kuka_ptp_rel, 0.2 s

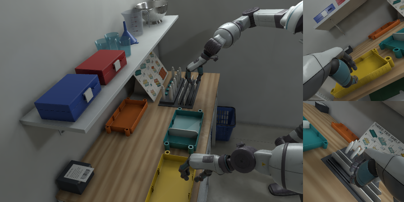R joints 67 78 -57 123 43 -58 57, 628 -379 103, 1 1 -100, 100 -4 1, 14, tips 21 41 153, 34 75 155, 9 75 155. L joints 84 70 -77 104 42 -23 39, 774 357 89, 32 -11 -94, -89 32 -34, 20, tips 21 -38 153, 34 -78 155, 9 -79 155. Torso joints 452. Base. Camera 870 963 883, 4 -83 -55, -99 3 -12

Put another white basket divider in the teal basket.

R: PTP_REL {A1 -2.00, A2 4.14, A3 0.82, A4 0.31, A5 -0.95, A6 -0.29, A7 6.45}
R: GRIP(14.0)
L: PTP_REL {A1 0.05, A2 -0.02, A3 -0.01, A4 -0.01, A5 0.05, A6 -0.04, A7 -0.04}
L: GRIP(20.0)
